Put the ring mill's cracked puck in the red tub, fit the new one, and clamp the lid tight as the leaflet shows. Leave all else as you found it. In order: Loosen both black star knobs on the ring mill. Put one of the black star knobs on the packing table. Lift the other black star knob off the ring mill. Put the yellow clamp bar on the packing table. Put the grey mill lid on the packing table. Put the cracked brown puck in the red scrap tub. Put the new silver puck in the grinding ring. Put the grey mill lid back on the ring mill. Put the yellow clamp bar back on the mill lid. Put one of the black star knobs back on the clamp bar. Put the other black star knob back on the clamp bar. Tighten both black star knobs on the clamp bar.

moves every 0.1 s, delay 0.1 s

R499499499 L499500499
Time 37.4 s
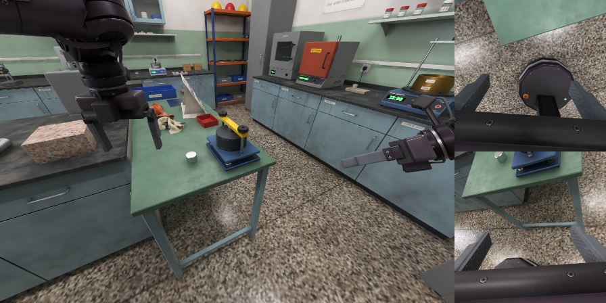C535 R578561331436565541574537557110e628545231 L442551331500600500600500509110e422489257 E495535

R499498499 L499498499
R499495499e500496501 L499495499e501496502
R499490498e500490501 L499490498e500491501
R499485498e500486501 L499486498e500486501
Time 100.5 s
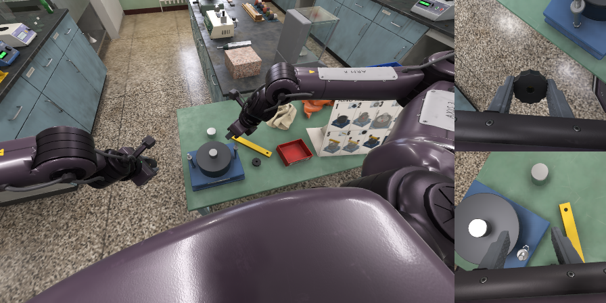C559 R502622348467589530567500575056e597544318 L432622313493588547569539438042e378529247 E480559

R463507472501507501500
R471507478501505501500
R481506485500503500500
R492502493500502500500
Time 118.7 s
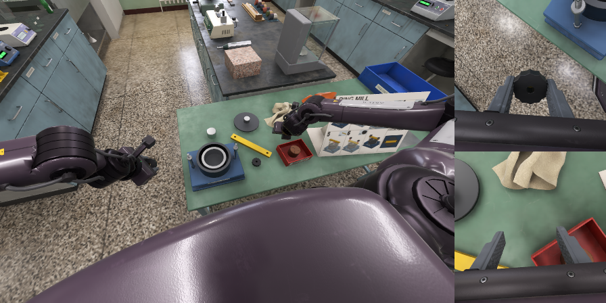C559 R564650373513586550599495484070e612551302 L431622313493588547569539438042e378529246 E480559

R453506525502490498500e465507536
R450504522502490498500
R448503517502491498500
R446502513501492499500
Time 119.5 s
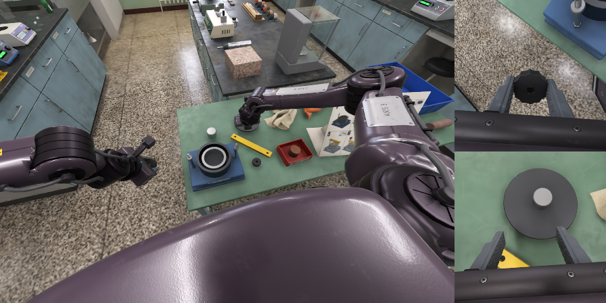C559 R519654390501584555599491512070e581558328 L432621312493588547569539438042e378529246 E480559

R444496494498494503500
R445497494498494503500
R447497494498494503500
R451497494498495503500
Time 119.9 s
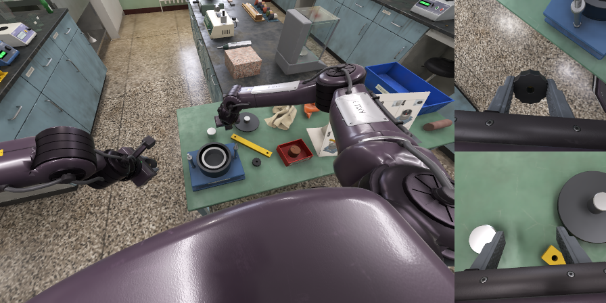C559 R495654388493586551598496521070e565560333 L432622312493588547569539438042e378529246 E480559

R462498495498496503500
R475499496499497502500
R489498498
R498498499
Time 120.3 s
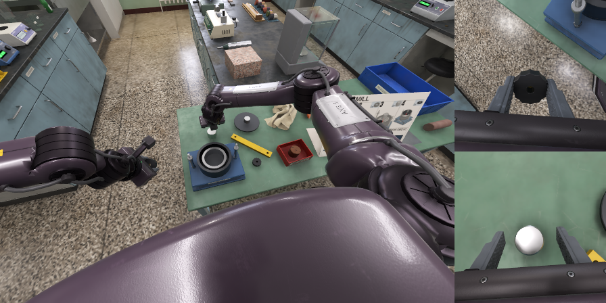C559 R477653386487587548596500527070e554561334 L432622312493588547569539438042e378529246 E480559

hold
hold
hold
hold
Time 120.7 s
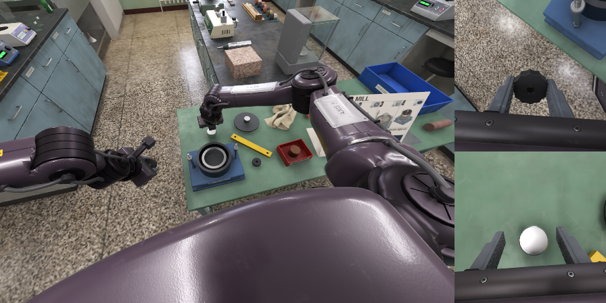C559 R476653386486586548596500528070e553562334 L432622312493588547569539438042e378529246 E480559

R501499500
R502499500
hold
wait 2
R502510498
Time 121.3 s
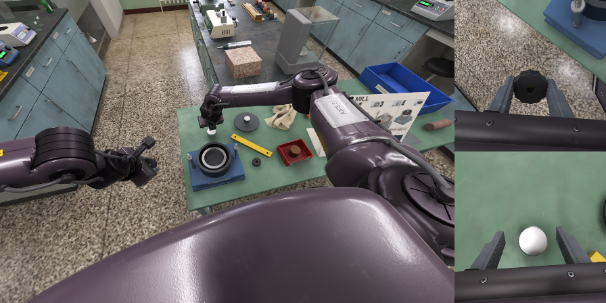C559 R477653386486586548596500528070e553562334 L432622312493588547569539438042e378529246 E480559

R503520498
R503523497
R502520498
R502517498
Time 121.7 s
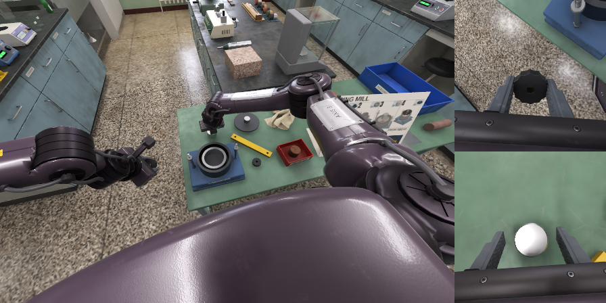C559 R477661386486587548596500528070e552565333 L432622312493588547569539438042e378529246 E480559

R502513499500500500460
R501508499500500500460
R501504499500500500460
R500501499
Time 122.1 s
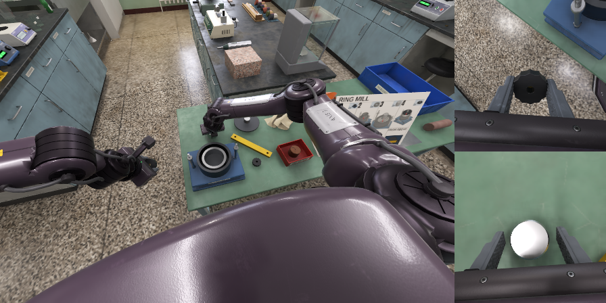C559 R478667386486587548596500528070e551568332 L432622312493588547569539438042e378529246 E480559

R500500499500500500460
R501499499500500500460
R501499499500500500490
R501499499500500500490
R501499499500500500490
hold
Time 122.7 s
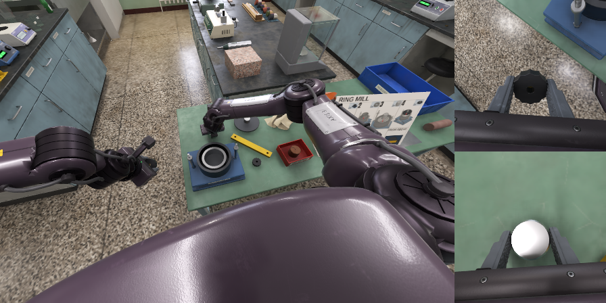C559 R478667386486587548596500528051e551568332 L432622312493588547569539438042e378529246 E480559

hold
R501485499
R501470498e505483504
R500453495501499501500
R502445487
R503446478500498500500
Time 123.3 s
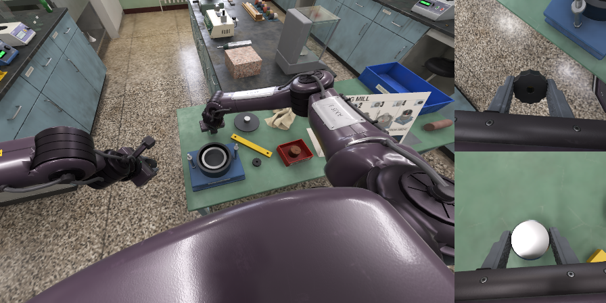C559 R478657384486587548596500528051e554562333 L432622312493588547569539438042e378529246 E480559

R503452470500496500500
R504459463500495500500
R505464457501495500500
R506471453501495500500e512487498 Le500502501
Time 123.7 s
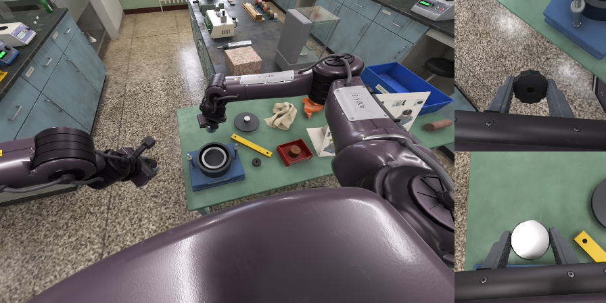C559 R480637372484587546594500533051e562553333 L432622312493588547569539438042e378529246 E480559

R507476450500495501500e510487499
R507481447500494501500
R506489447500494500500e499491501
R506504454501495500500e493492502
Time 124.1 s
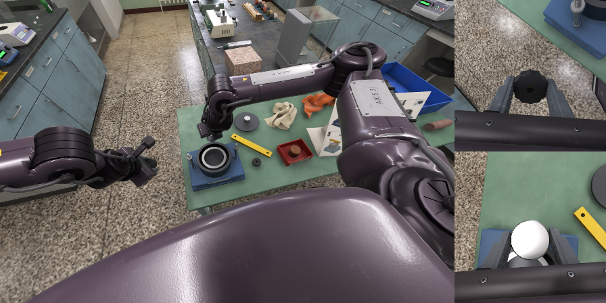C559 R482627351479587545591500541051e567548333 L432621312493588547569539438042e378529246 E480559

R505519463501496500500e491502503
R503523478500497500500e495510501
R501518491
R501509498
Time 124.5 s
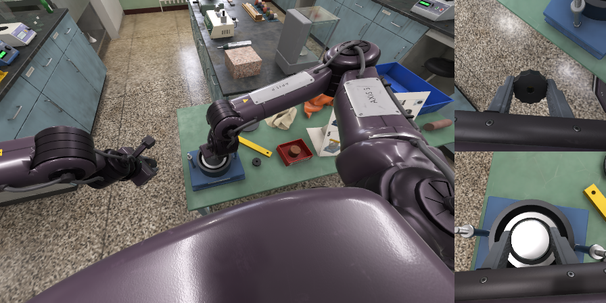C559 R484633335477587544588500547051e564549334 L432621313493588547569539438042e378529246 E480559

R501501498
hold
R501497498
R501499499
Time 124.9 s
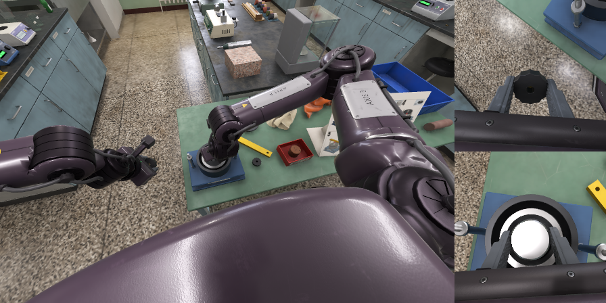C559 R484636335477587544588500547051e564550333 L432621312493588547569539438042e378529246 E480559

R501506499
R501514498
R500517498
R500515498
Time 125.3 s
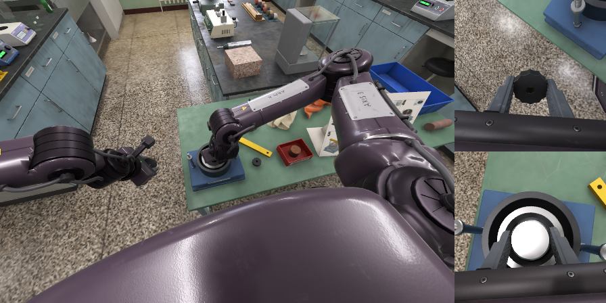C559 R485640335477587544588500547051e564552333 L432621313493588547569539438042e378529246 E480559

R501513498
R501513498500500500510
R501509499500500500506
R501503499
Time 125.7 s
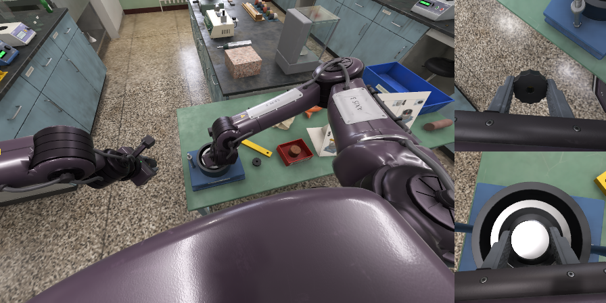C559 R484648335477587544588500547051e564557333 L432621312493588547569539438042e378529246 E480559

hold
R501500498
R501500498500500500494
hold
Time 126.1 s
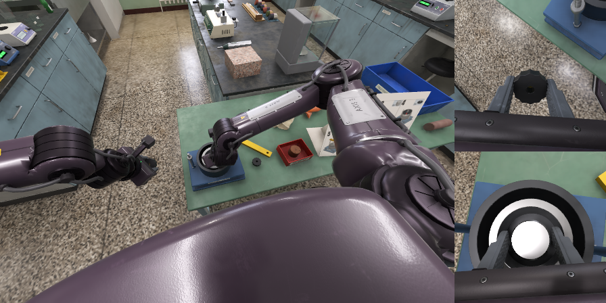C559 R484649335477587544588500547057e564557333 L432621313493588547569539438042e378529246 E480559

hold
hold
R501487499
R501473500
R503461504500501500503e504477501
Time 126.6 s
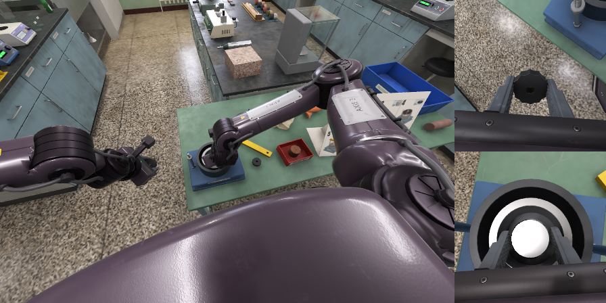C559 R484647335476587544588500547054e564556333 L432621313493588547569539438042e378529246 E480559

R507455510
R514461523500503500500
R522473535500505499500
R527488543500506499500
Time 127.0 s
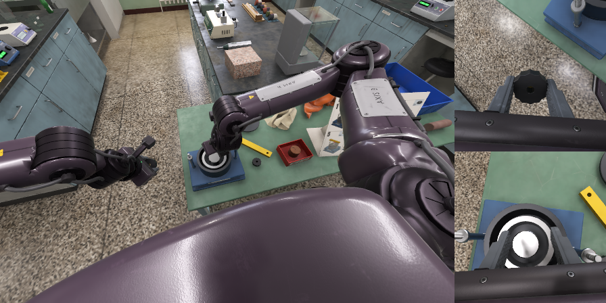C559 R487630340477587545589500545054e570547333 L432622313493588547569539438042e378529247 E480559

R529501546500506500500
R529510547500506500500
R528514545500506500500
R527518544500506500500
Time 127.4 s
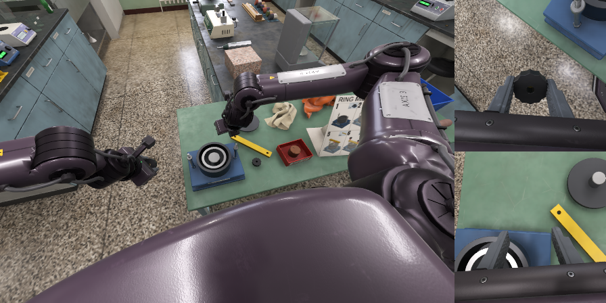C559 R499629360482587546593500537057e583547327 L432622313493588547569539438042e378529246 E480559

R526520544501506500500e506507496
R526522542501506501500e504505499
R526523542501506501500
R526523542501505500500
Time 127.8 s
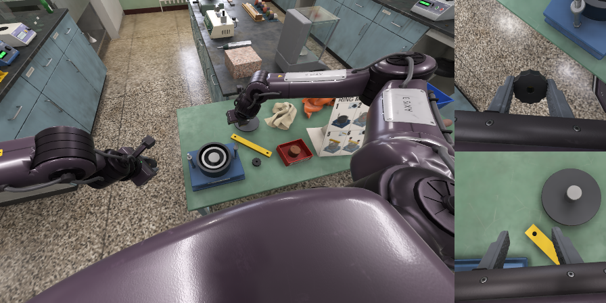C559 R511638380486587547596500528057e587550325 L432621313493588547569539438042e378529246 E480559

R525523541501505500500
R524522540501506500500
R522521536501505500500
R517516528501504500500
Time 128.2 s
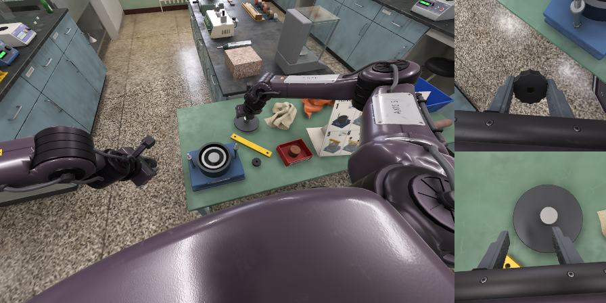C559 R522649399491587549598500519057e584554326 L432621313493588547569539438042e378529246 E480559

R511510518
R504504508500501501500
hold
hold
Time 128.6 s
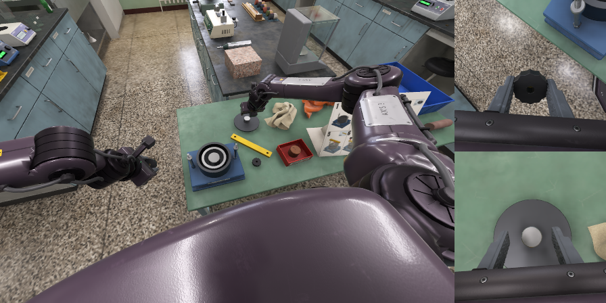C559 R528654408492587549599500516057e581557327 L432621312493588547569539438042e378529246 E480559

hold
R500499499
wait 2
R499499498
hold
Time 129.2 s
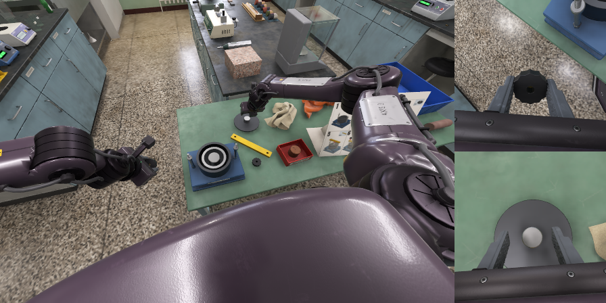C559 R528654409492586550599500516057e581557328 L432621312493588547569539438042e378529246 E480559

hold
R500499499
hold
R500505499
R501514500
R502520500501500499500
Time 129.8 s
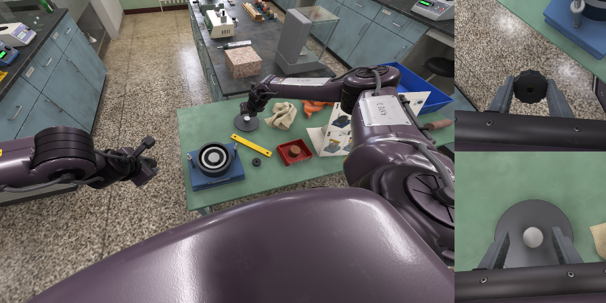C559 R527655409492586550599500516057e581558328 L432621312493588547569539438042e378529246 E480559

R501520500
R501518500
R501516499
R500511498500500500460
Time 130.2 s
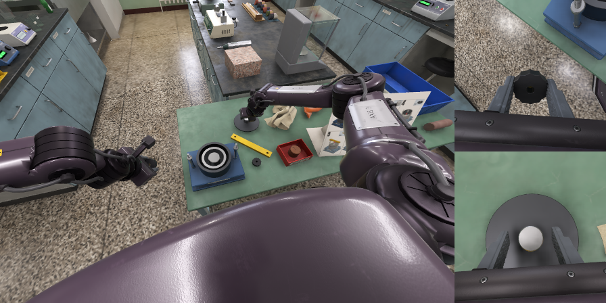C559 R528664409493586550599499516057e578562328 L432621312493588547569539438042e378529246 E480559

R500506498500500500460
R500501499500500500460
R500500499
R500499499500500500460
